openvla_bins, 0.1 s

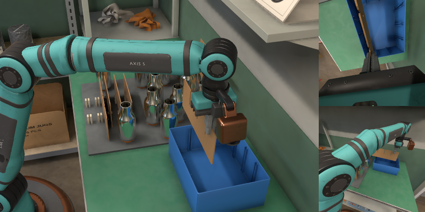R 141 64 1053, -1 79 62, 97 -14 20, 2. Base. Camera 937, 0 -81 -59

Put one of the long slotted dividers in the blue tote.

132 135 126 128 128 128 1 128 128 128
